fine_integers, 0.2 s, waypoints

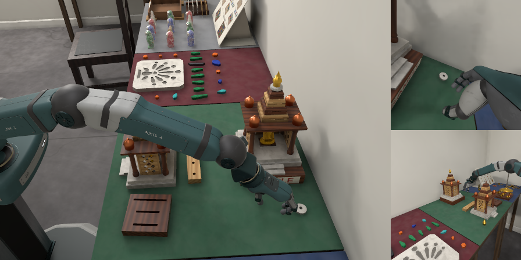R 833 -133 57, 5 13 -99, 93 -38 -1, 47, tips 15 16 125, 24 78 126, 6 78 125. Base. Camera 645 -626 766, -1 75 -66, 100 -2 -4
83276,-13270,5699,-25310,-17051,-1717,4676,1513,1607,12460,2409,7791,12553,639,7775,12535,0,0,0

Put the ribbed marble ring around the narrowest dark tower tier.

83292,-13263,5681,-25277,-17063,-1735,4684,1509,1617,12461,2405,7822,12551,633,7700,12531,1752,3,45
